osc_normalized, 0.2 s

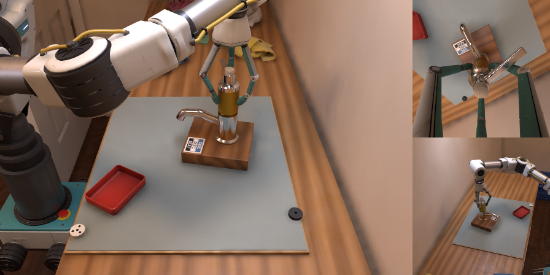R 652 -121 176, 0 0 -100, 91 42 0, 46, tips 0 -30 199, 25 14 199, -25 15 199. Base. Camera 608 -860 654, -1 77 -63, 100 1 -1

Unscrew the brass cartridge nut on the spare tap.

[-0.004, -0.002, 0.001, 0.001, 0.000, -0.253, 0.46, 0.000, -0.032, 0.006, 0.038, 0.018, 0.006, -0.040, 0.026, 0.007, 0.000, 0.000, 0.000]
